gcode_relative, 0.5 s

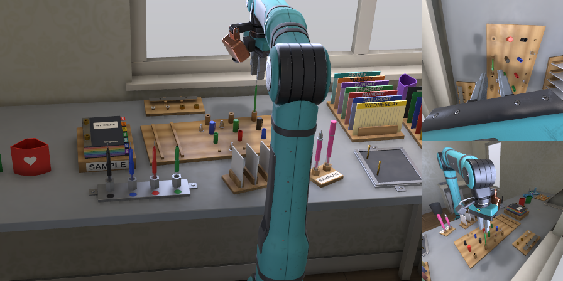R 621 133 167, 0 0 -100, -79 -61 0, 23. Camera -1189 -23 1047, 84 13 -52, 17 -98 3

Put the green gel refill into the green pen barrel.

G91 G1 X-0.2 Y-0.7 Z-25.3
